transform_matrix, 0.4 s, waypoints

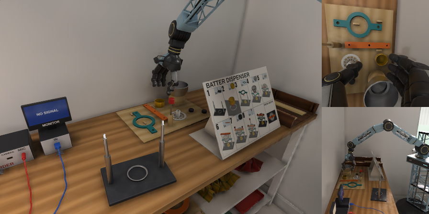R 786 -465 141, 21 8 -97, 79 -60 12, 69, tips 0 -48 176, 30 45 178, 0 45 178, -30 45 178. Camera 465 406 520, 32 -82 -47, -93 -37 2
matrix: 0.570 0.794 0.212 0.786 0.799 -0.595 0.081 -0.465 0.191 0.123 -0.974 0.141; gripper: 0.069; thumb: 0.000 -0.048 0.176; index: 0.030 0.045 0.178; middle: 0.000 0.045 0.178; ring: -0.030 0.045 0.178

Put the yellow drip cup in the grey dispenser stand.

matrix: 0.580 0.806 0.118 0.808 0.814 -0.577 -0.060 -0.488 0.019 0.131 -0.991 0.102; thumb: 0.000 -0.047 0.176
